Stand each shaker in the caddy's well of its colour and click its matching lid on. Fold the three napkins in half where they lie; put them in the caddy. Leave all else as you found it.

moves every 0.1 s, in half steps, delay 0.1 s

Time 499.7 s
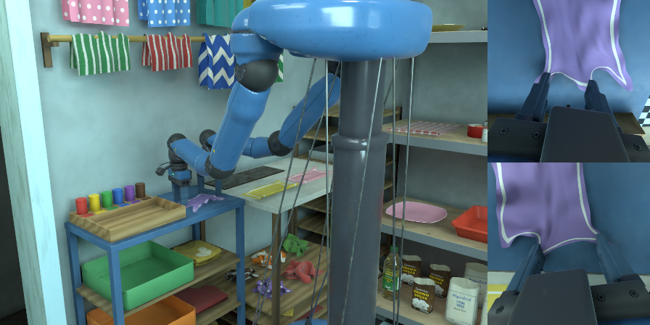C514 R465649706500600499414500551075e534588667 L439646671500600500557500418051e481592604

hold
L494508504498496499504
L491512505498490499500
L493514506
L497516503
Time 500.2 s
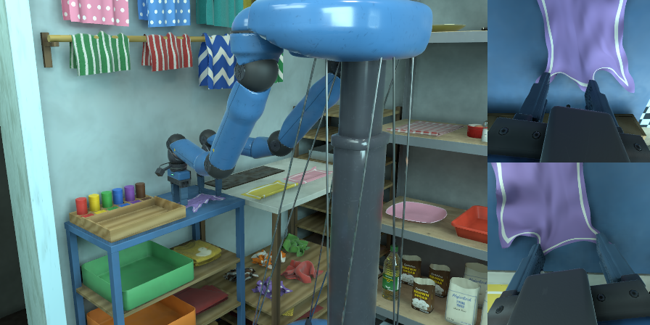C514 R465649706500600499414500551074e534588667 L438647671500600499560499420055e480591605

L499514502
L499514502
L498514504
L498516504
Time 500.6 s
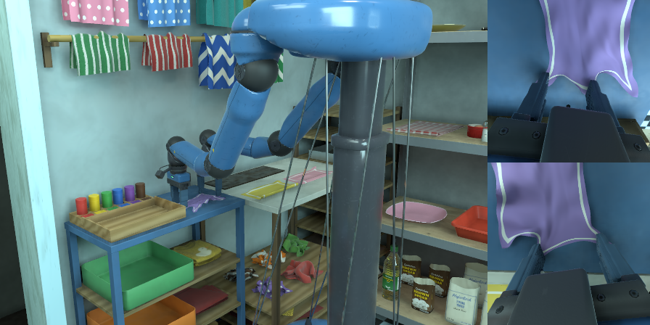C514 R465649706500600499414500551075e534588667 L438649671500600500561500420054e480591605

L499518502
hold
L499520502
L499520502499500497504
L497520503499496497500
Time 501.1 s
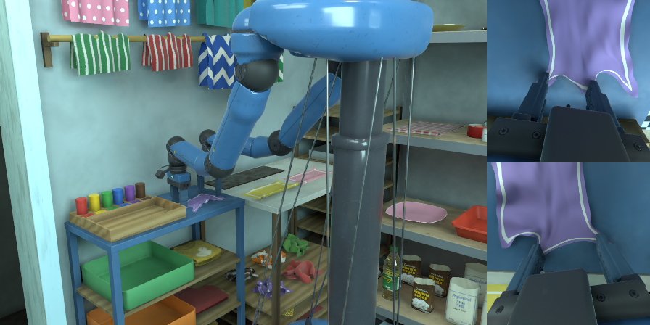C514 R465649706500600499414500551075e534588667 L438649671500600500561500420054e480591605

L495520502498494499508
L492520503498494499500
L494520499496494498505
L494520499498492499500
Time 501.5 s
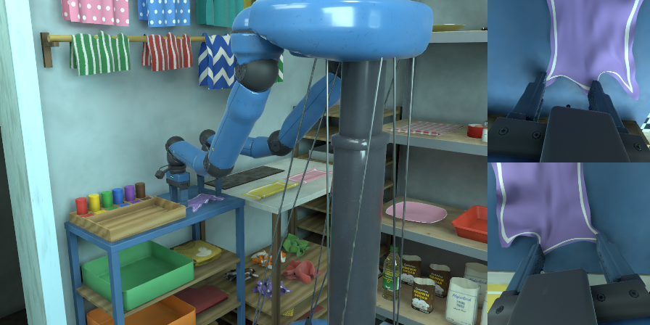C514 R465649706500600499414500551075e534588667 L437649672500600500563500423064e480590605

L492520499498492499504
L490520498498492499500
L493520497498492499504
L491520496498492499500
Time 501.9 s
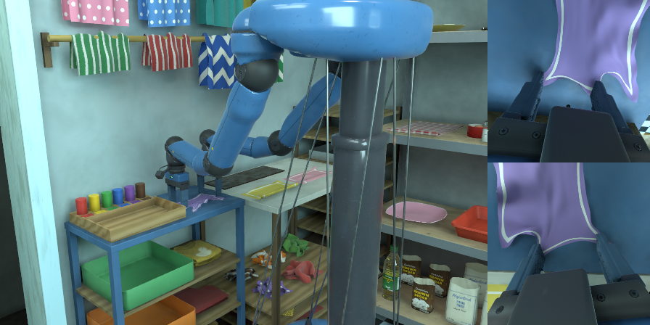C514 R465649706499600499414500551075e534588667 L436649672500600501568500426071e479590606

L492520494498494499504
L489520495498492499500
L491520496498492499500
hold
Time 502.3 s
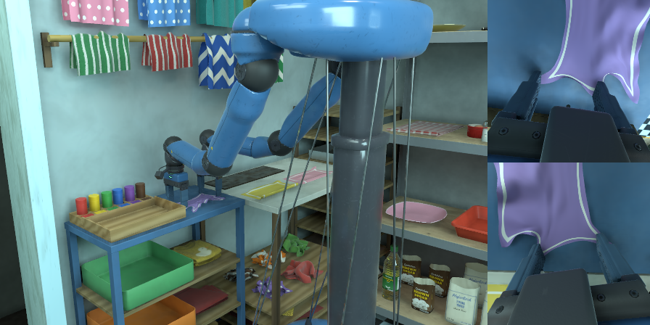C514 R465649706499600499414500551075e534588667 L435649672501600501571500430075e478589606

hold
hold
hold
L494522498496500500500
L494526499495500502500
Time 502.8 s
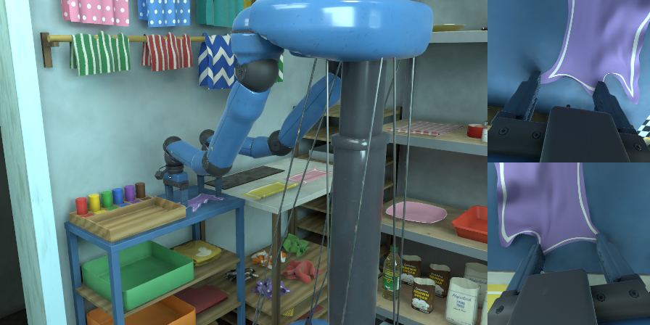C514 R465649706499600499414500551075e534588667 L435649672501600501572500431075e478589606

hold
R502520505499502497504 L494526498496498498504
R501520507499504497500 L494526498496496498500
R500520509499508497500 L493526497496492498500
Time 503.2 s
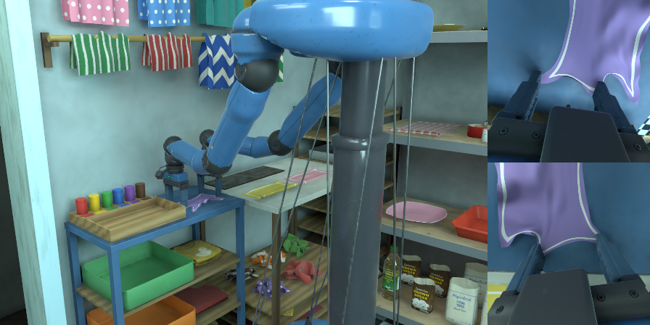C514 R465649706499600499414500551075e534588667 L435649673500600500572500431075e478589607

R500520509499510497500 L491526496496490498500
R503520508500510496505 L492526494496490498504
R502520510500510496500 L490526493496490500500
R502520510499510497500 L492526494496490500500
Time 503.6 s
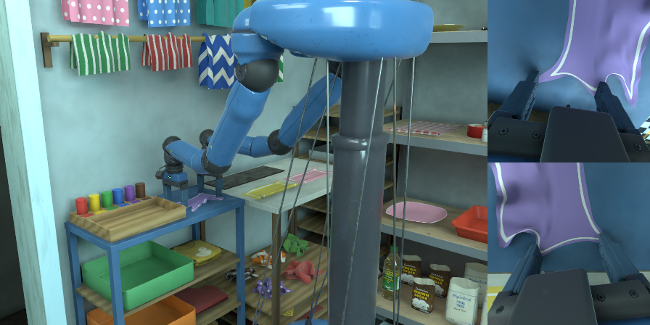C514 R465649706500600499417500556082e533587667 L434649673500600500576500435081e478588607

R502520510499510497500 L492526494496490498500
R503520508500510496500 L491526492496490498500
L492526492
hold
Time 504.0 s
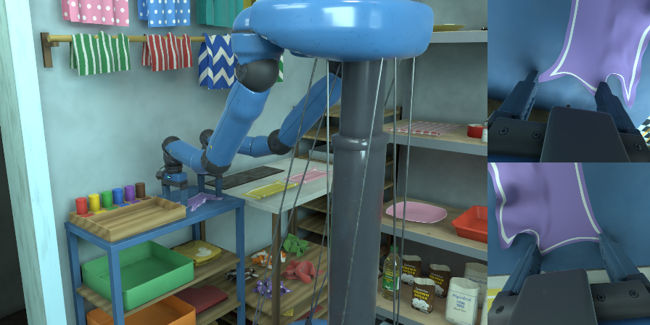C514 R465649707499600499421500561082e533587668 L434649673500600500580500439082e477588607

hold
R503520508 L492526492496496500500
R505520509502502496500 L493526491
L493526491497498501500
R505520509 L491526490
R508520508501502498500 L491526490
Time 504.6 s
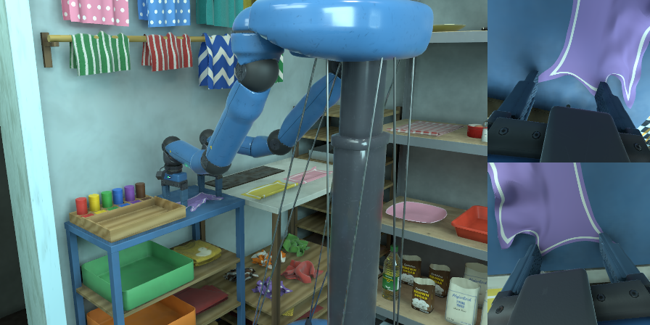C514 R465649707500600500421500561082e533587668 L434649672500600500580500440082e477589606

R507520509 L492526488
R507520509 L490526487
R508520508
R508520508 L492526488
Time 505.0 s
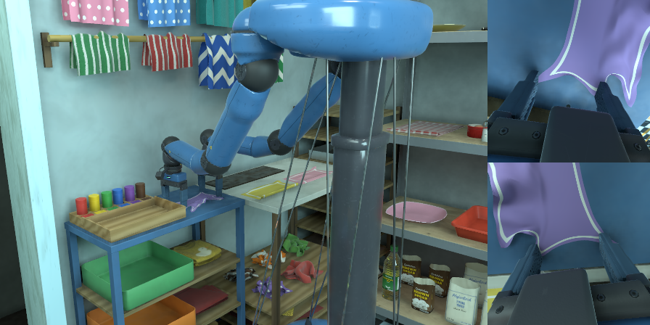C514 R465649708499600499421500562082e534587668 L433649672501600500580500441082e477589606

R509520508 L490526487
R509520508
R509520508 L492526488
L492526488
